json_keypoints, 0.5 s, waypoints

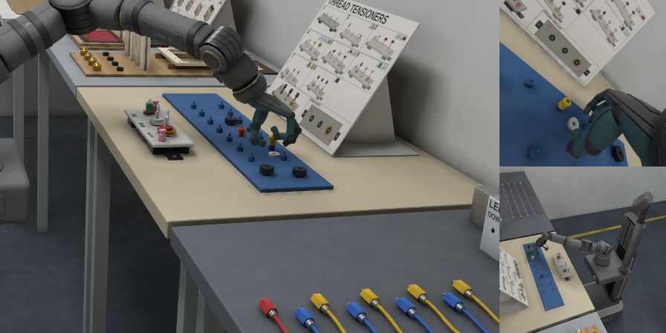R 612 -159 25, 5 -1 -100, 99 -15 5, 19, tips 14 17 91, 14 61 92, 5 36 62. Base. Camera 35 -1536 470, 34 89 -31, 94 -33 8
{"arm": {"points": [606.4, -157.7, 145.1, 592.6, -155.5, 24.3, 631.2, -161.5, 26.1], "thumb": [13.8, 17.2, 90.8], "index": [13.8, 61.2, 91.7], "middle": [5.4, 36.4, 62.0]}, "base": [0.0, 0.0, 0.000]}

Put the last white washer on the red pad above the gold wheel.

{"arm": {"points": [606.7, -157.6, 123.7, 597.0, -155.9, 3.1, 627.6, -160.7, 4.6], "thumb": [14.8, 22.2, 90.8], "index": [14.4, 54.6, 91.7], "middle": [5.5, 36.4, 62.1]}, "base": [0.0, -0.1, 0.000]}
